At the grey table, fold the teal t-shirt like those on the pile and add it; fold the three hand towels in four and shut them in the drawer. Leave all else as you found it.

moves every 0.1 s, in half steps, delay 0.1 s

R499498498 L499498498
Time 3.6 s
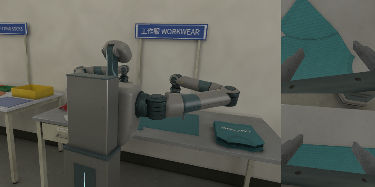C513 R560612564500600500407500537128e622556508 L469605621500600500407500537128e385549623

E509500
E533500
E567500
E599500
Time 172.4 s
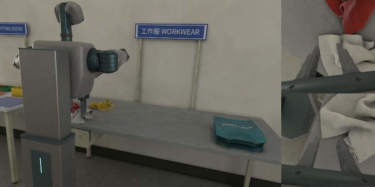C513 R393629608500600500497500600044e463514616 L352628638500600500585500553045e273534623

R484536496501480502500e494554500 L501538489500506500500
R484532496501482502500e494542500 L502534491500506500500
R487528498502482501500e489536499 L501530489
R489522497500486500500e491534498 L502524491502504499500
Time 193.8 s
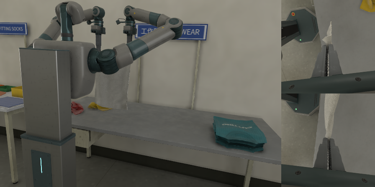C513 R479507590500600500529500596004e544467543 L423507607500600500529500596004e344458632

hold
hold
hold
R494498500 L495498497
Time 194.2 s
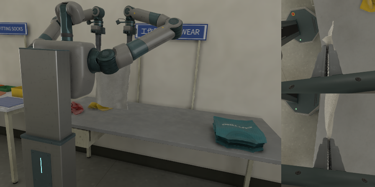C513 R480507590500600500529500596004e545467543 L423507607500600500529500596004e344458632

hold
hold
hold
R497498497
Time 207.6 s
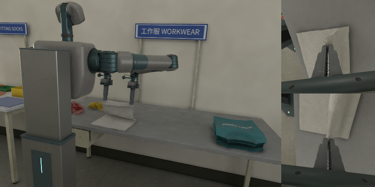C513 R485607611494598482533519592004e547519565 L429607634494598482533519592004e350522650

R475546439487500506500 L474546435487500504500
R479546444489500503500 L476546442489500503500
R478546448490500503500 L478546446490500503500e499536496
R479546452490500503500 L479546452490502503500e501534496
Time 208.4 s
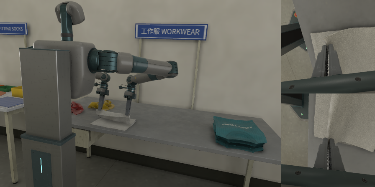C513 R479624594490595471533531589004e547529564 L423624617489595471532531589004e350534648

R488536472495500504500 L488536474494500502500
R491530478494500502500 L489532478494500502500
R493526483 L492524481
R495516489 L495516489
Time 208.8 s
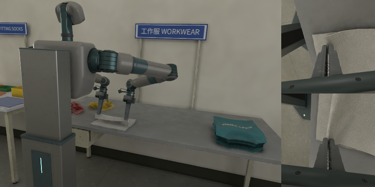C513 R477630590488594468532534588004e547534564 L421630613488594468532534588004e350539647

hold
L497500497
hold
hold
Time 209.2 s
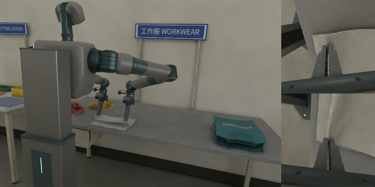C513 R477631590489594468532534588004e547534564 L421631612488594468532534588004e350540647

hold
hold
hold
L498498501
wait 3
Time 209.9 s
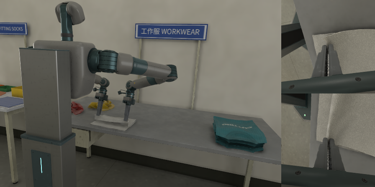C513 R477631590488594468532534588004e547534564 L421631613488594468532534588004e350540647

R496498495496500501500 L496498495496500501500
R496498493492500502500e496500507 L495500491492500502500
R495502489489500505500e493502511 L494502487489500503500
R494504487485500507500 L494504487485500505500
R493508485483500505500 L494508487483500507500
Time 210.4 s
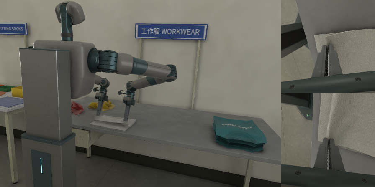C513 R477631588486592463531539586004e546534565 L421631611487592463531539586004e350541647

R493512485481500506500 L494512487483500507500
R495516489485500505500 L495518489485500507500
R496520493489500503500 L496522493489500503500
R498524499 L497526497494500502500
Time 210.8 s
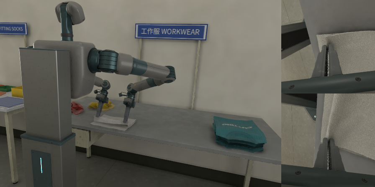C513 R476634587484588455530548582004e544538567 L420634610484588455530548583004e351546646

R498528501500500500500 L496528499500500500500
R499528502 L499528502
R499524502504500499500 L499524502504500499500
hold
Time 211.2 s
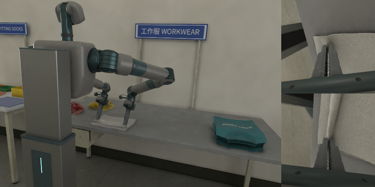C513 R476639587484588455530548582004e543540567 L420639610484588455530548583004e352549645

R500506500 L498506501
hold
hold
hold
hold
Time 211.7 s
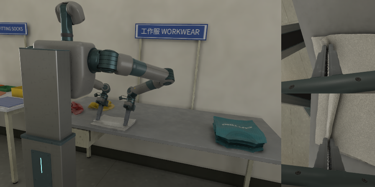C513 R476640587484588456530547583004e543541567 L420640610484588456530547583004e352549645

R496498493504500499512 L496498495504500499512
R492496488510500497531 L495498489507500496531
R492496481519500492500 L492498481517500493500
R491498478526500490521 L489498478526500490521e488476508
R489500472530500489500 L488500472530500489500e490472509
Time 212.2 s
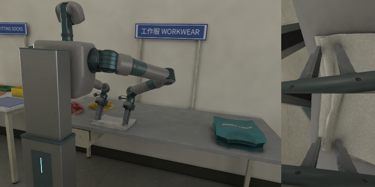C513 R476640585486591462531541586050e545539564 L420640609486591462531541586049e350547645

R489502472530500489515 L488504472532500488515e492480507
R488502474528500489500 L489502472528500489500e497490503
R489502476524500491500 L491502476522500491500e501494502
R491500484515500495500 L493500483515500493500
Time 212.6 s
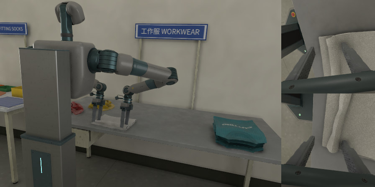C513 R474640582492597477533524591070e547539561 L418640605492597478533524591070e349544646

R493498490
hold
R498498499
hold
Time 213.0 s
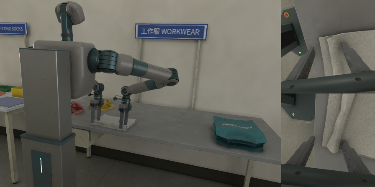C513 R473640580494598484534518593070e548540559 L418640603494599484534517593070e349543646

hold
hold
R496498495 L496498495
R495500491 L495500491
R494500487e499498502 L493500485
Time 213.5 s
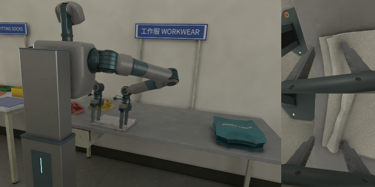C513 R473640580494598483534518593070e548540559 L418640603494599484534517593070e349543646

R493500483 L491502484
R490500480 L490500480
R489500476 L489500478
R490500474 L489500476
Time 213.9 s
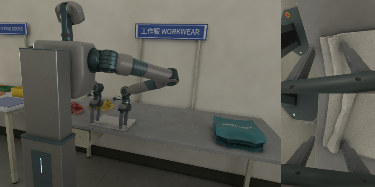C513 R472640577494598484533518593070e548541558 L416640600494599484534517593070e349544646

R490500474 L489500472
R489500470502500499500 L489500470
R486500469 L488500468502500499500
R486500467504500499500 L486498467504500499500
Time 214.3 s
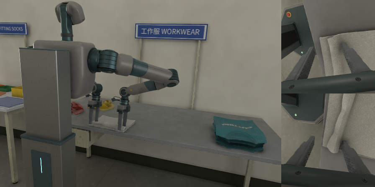C513 R471641573494599484534517593070e549542557 L415640596494599484534517593070e350546646

R486498469506500498500 L486498469506500498497
R489496476506500498500 L489496476506500498497
R492494488505500496496 L494496487506500498500
R497488497505500496500 L496490495506500498500
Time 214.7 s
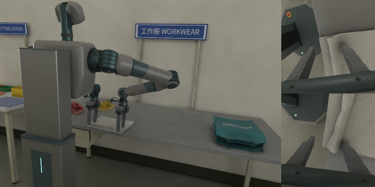C513 R469640568495599487534514593068e549544555 L413640591495599487534514593067e350547645

R498484501506500498500 L498484501505500496497
R499476502506500498500e503484503 L499476502505500496500
R501472502506500498496 L499472502506500498500
R501468502505500496500 L501470504506500498500
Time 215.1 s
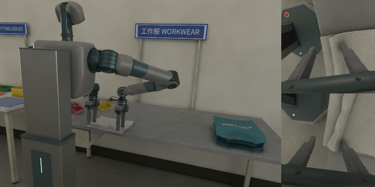C513 R469638568496599490534510593062e549542556 L413638591497599491534510594064e351545646

R501468504505500496500 L501468504506500498497
R500468506506500498500 L502468506
R499470504504500499500 L499470504504500499500
R499474504 L499474504504500499500
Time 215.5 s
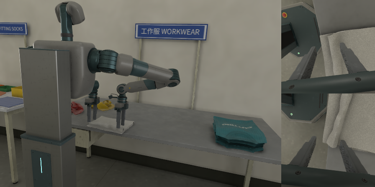C513 R469632569497600494534507594062e550540555 L414632592498600493534507594061e351541647

R499478504501500498500 L499478502
R499486502502500499500 L501486502
R498492501
hold
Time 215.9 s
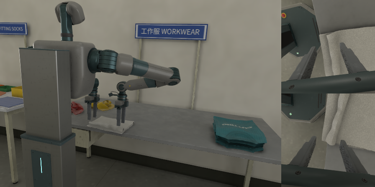C513 R470629570498600495534506594062e550538556 L414629593498600495534505594061e351540647

L498498499
L498498499
hold
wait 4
R491496505499506498500 L490496503502502499500
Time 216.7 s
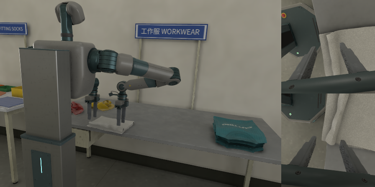C513 R470629570498600495534506594062e550538555 L414629593498600495534505594061e352539647

R486492510501510498497 L485492507502502499497
R480488516502516499500 L477488513502504499500e475478507
R477486520502520499500 L472486517500504500500
R473486523500524500500 L466484521500506500500
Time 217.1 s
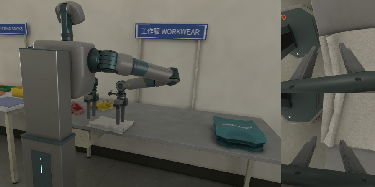C513 R467628572498600496542505591059e549539559 L411628595498600496536505593058e348537648

R471486528501526498500 L465482523502506499500
R467486531501528498500e473502543 L461480529502506499500
R462486532501532498497e471502548 L460480533502508499497
R460486535502536499500 L457478538502508499500
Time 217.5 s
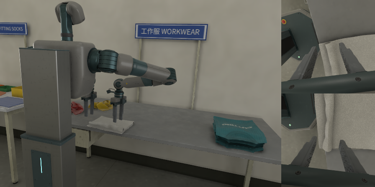C513 R462626577498600496556504583056e544540566 L405625600498600497539504592056e340532649

R459488537502538499500 L456478540502508499500
R457490538502538499500 L455476545502508499500
R455492539501540498497 L454474547502510499497
R454492541503542497500 L453474552502510499500
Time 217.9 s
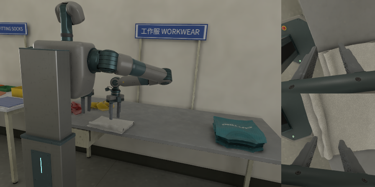C513 R456624583498600497572503570053e540541571 L398621606499600497543503590052e332528649

R452492542503544497500 L453474554504510499500
R452494542503546497500e454514547 L455476557504510499500
R449496540502546499497 L455476559504510499500
R451498540501544498500 L456476561502512499500
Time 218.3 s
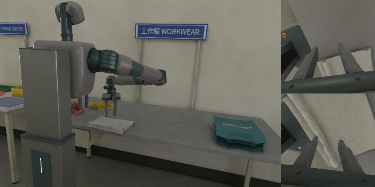C513 R448623591499600499587501548050e532544579 L391617616499600499549501587052e319522648

R451500538503544497500 L456476563502512499497e436464482
R451502538503542495500 L459476565502514499500e438466481
R451506538502538493500 L461476566502516499500e444468481
R452510535500536494500 L464478569500518500500e455472482
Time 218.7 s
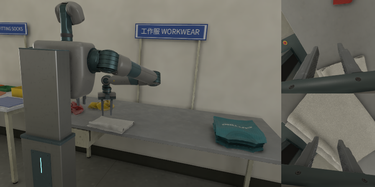C513 R440624598501600500597499524050e524548587 L383613627500600500556500583049e308516645

R454516535500536494500 L467478572500518500500
R455522532500536494500 L471480576500518500500
R457522532502534493500 L473480577502518499497
R457524530502532493500 L477480576502516499500
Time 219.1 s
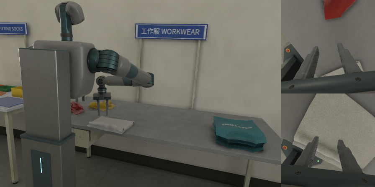C513 R431627605506600498600494501050e510553594 L377610641500600499565500576046e298511641

R458526527502530493500 L479482575502516499500
R461528524500530494500 L482484572501514502500
R465528523501528496500 L483484570501514502500
R469528522501526496500 L487484567502514501500
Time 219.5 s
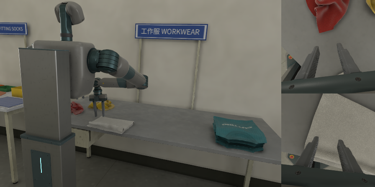C513 R424632610510599497598490483050e501557598 L373607654500600499572500570046e296509639

R470526519501524496500 L487486560502512499500e504490501
R472524517501522496500 L489488555502510499500e507490502
R475522514501518496500 L492490548500510500500e505496503
R480520510501516498500 L494490542e507504504
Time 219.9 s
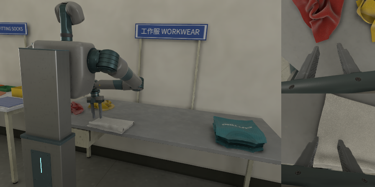C513 R419637613512599495594487470050e493561599 L371605665500600500576500564046e296508639

R486514508501512498500 L495492533500506500500e505502503
R491510505502508499500 L498494521
hold
L500496500502502501500
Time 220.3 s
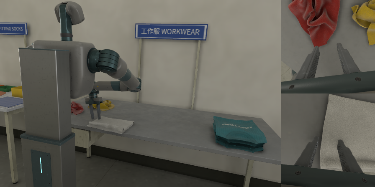C513 R417639614513599495592486464050e490563600 L370605670500600499578500562046e296508640

L501498498
hold
hold
hold
hold
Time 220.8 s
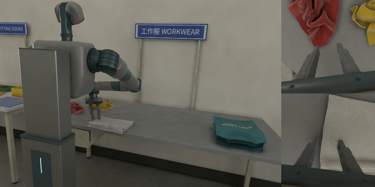C513 R417639614513599495592487464050e490563600 L370605670500600500579500562046e296508640

R503498497 L505498494
hold
R503498497
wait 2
R503502495
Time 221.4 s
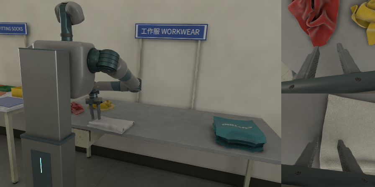C513 R417639614512599495592487464050e491563599 L371605669500600500579500562046e297508640

R502506493
R502510491
R502512491
R502516491
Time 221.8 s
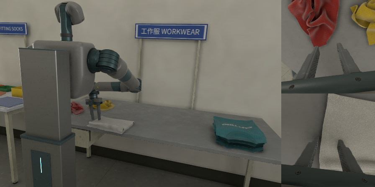C513 R417641613512599495592487464050e491564599 L371605669500600500579500562046e297508640

R502516493
R501514496
R501510498
R501506498
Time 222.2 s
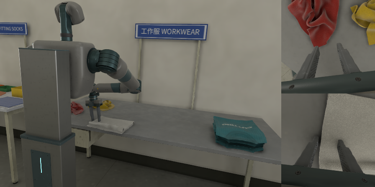C513 R417643613513599495592486464050e491565598 L371605669500600500579500562046e297508640

hold
hold
R503502497499500498493
R505502496499500496489
R507502496
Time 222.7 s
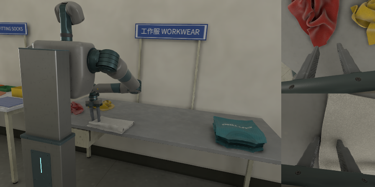C513 R417644613513599495592486464039e491565598 L371605669500600500579500562046e297508640

R509502495499500496493
R511502495498500494500
R511500495498500494496
R511500495498500492500
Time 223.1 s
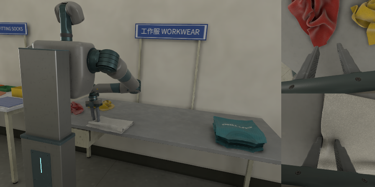C513 R418644612516599494592483464028e490565599 L371605669500600500579500562046e297508640

R509500495498500492494
R509502495498500492500
R508500493497500490496
R510500493495500491500
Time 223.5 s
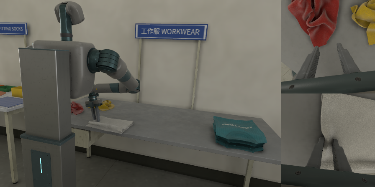C513 R419644612520598492591478464018e488565599 L371605669500600500579500562046e297508640

R508500493495500489495
R509500495494500487500
R509500495495500485500
R507500496497500489500
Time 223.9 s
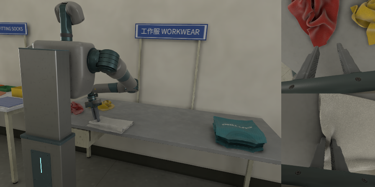C513 R420643612527596489589471465014e484564601 L371605669500600500579500562046e297508640

hold
hold
R505502496499500498493
R505502496499500498493
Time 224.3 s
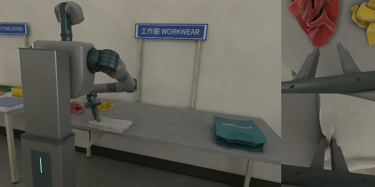C513 R421643611529595489588468465009e483564601 L371605669500600500579500562046e297508640

hold
hold
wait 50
R503494497501500502500
R505486494501500504500
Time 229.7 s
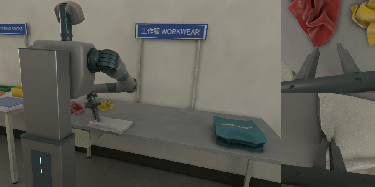C513 R421643611530595488588468466008e482564602 L371605669500600500579500562046e297508640

R507478494502500506500
R509470495504500505500e521480502
R511466495504500505500e526474505
R513462494504500505500e528460508
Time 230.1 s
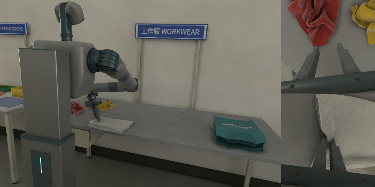C513 R422640611528596489589470465008e486561602 L371605669500600500579500562046e297508640

R516460491502500508500e533450511
R518458490502500508500e538450507
R524458489502500508500
R524458489503500510500
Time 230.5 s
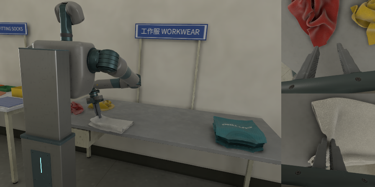C513 R425633610524597491590475465008e492554603 L371605669500600500579500562046e297508640

R528458488503500510500
R531460486503500511500
R535462483504500513500
R538466482505500517500
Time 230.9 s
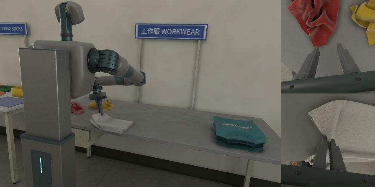C513 R429626608518598494592481465008e502550600 L371605669500600500579500562046e297508640

R542468481506500519500
R548468479508500519500
R552470478508500519500
R555472475508500520500
